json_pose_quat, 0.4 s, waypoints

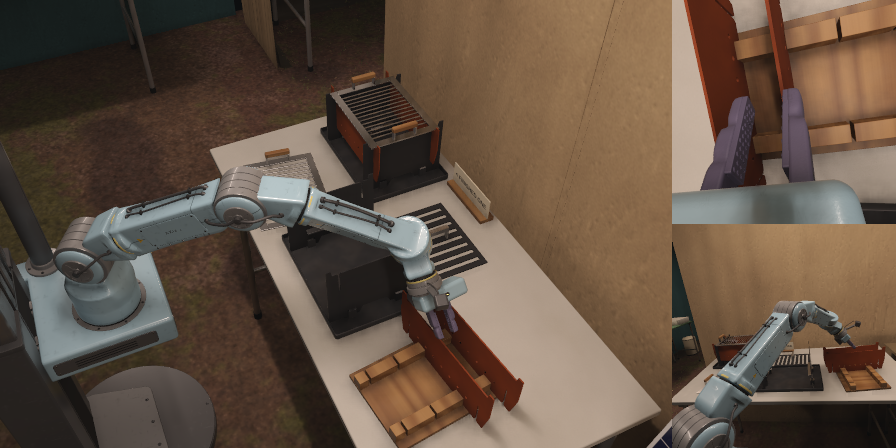R 654 -465 155, 7 -64 -76, -99 -10 0, 23. Base. Camera 161 -1140 1300, 27 65 -72, 91 -40 -2
{"arm": {"position": [0.654, -0.465, 0.155], "rotation": [0.228, 0.696, -0.630, 0.256], "gripper": 0.023}, "base": [0.000, 0.000, 0.000]}

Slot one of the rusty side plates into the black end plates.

{"arm": {"position": [0.658, -0.479, 0.111], "rotation": [0.233, 0.697, -0.629, 0.253]}}
